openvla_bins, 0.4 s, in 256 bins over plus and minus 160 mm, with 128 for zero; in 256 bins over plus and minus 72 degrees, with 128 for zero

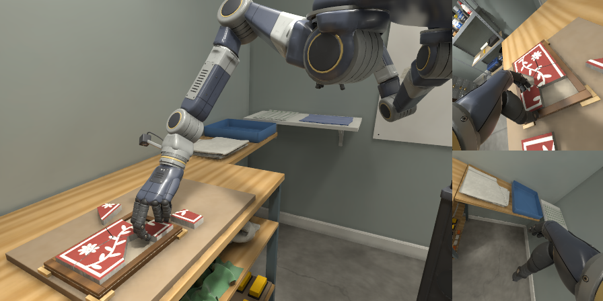R 425 -263 1125, 0 96 29, -54 -24 81, 96, tips 15 -12 123, 21 106 124, 4 106 125, -13 107 122, -28 104 102. L -161 169 618, -1 95 30, 42 -27 87, 57, tips 15 -10 124, 24 -82 125, 6 -81 125, -10 -43 56, -22 -41 50. Base. Camera 1253, 0 -96 -29

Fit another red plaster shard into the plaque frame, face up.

128 128 128 128 128 128 255 128 128 128 128 128 128 128 128 128 128 128 128 128 128 128 128 128 128 128 128 128 166 129 129 128 128 127 128 128 126 128 128 130 130 127 128 130 128 128 128
